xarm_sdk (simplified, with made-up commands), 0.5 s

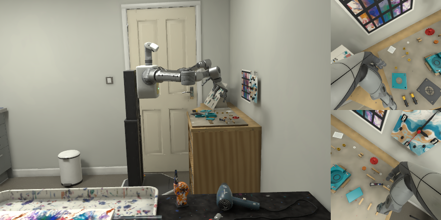R 636 -197 1085, -33 6 -94, 94 6 -33, 50, tips 11 6 134, 16 98 136, 6 47 80, -11 43 71. L 599 255 1134, -43 -14 -89, -88 -14 45, 104, tips 9 10 133, 25 -112 135, 7 -113 135, -11 -113 131. Base. Camera 313 -2492 1437, -5 98 -18, 100 4 -4
right.set_servo_cartesian([635.7, -197.0, 1085.0, -160.6, -4.4, 91.9])
right.set_gripper_position(413)
right.move_thumb(11.2, 5.6, 134.1)
right.move_index(16.4, 97.7, 136.2)
right.move_middle(6.3, 46.7, 79.9)
right.move_ring(-10.8, 43.5, 71.1)
left.set_servo_cartesian([599.2, 255.3, 1134.4, 153.2, -3.5, -78.9])
left.set_gripper_position(850)
left.move_thumb(8.8, 9.9, 133.1)
left.move_index(24.9, -112.5, 134.8)
left.move_middle(6.5, -112.6, 135.3)
left.move_ring(-11.4, -113.2, 131.3)
base.move(0.0, 0.0, 0.0)

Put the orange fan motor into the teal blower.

right.set_servo_cartesian([691.9, -114.0, 999.4, -174.1, -2.6, 112.2])
right.set_gripper_position(223)
right.move_thumb(14.2, 23.1, 134.2)
right.move_index(16.4, 83.1, 135.8)
right.move_ring(-10.7, 43.0, 71.8)
left.set_servo_cartesian([599.1, 255.5, 1134.4, 153.2, -3.6, -78.9])
base.move(-0.2, -0.2, 0.0)
